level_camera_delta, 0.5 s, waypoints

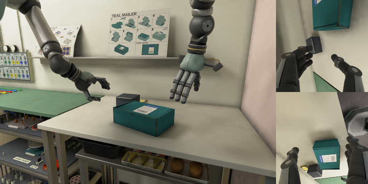R 189 131 600, -7 98 18, -68 9 -73, 126, tips 0 -76 145, 23 74 146, 0 74 146, -23 74 146. L -183 177 792, 56 62 55, -43 79 -44, 51, tips 0 35 145, 23 -34 146, 0 -34 146, -23 -34 147. Base. Camera 315, 0 21 98, 100 0 0

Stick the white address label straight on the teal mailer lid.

R503501499500500500499t500500500i500501499m500500500r500500500 L503499499500500500501t500500500i500500500m500500500r500500500 B500500500
